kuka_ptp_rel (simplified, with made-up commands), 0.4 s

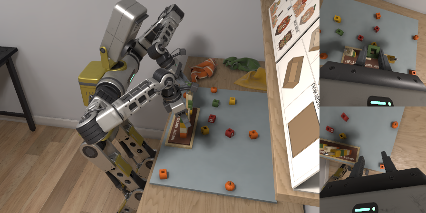R joints 142 67 -111 112 111 -88 20, 408 -276 276, 34 16 -93, 42 -91 0, 47. L joints 134 14 -95 119 92 -85 105, 373 -7 259, 65 0 -76, 0 -100 0, 29. Torso joints 335. Base. Camera 549 -1208 1027, -20 78 -59, 97 22 -4

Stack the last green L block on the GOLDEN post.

L: PTP_REL {A1 -2.34, A2 -0.70, A3 -2.06, A4 2.65, A5 -3.35, A6 1.52, A7 3.78}
L: GRIP(0.4)
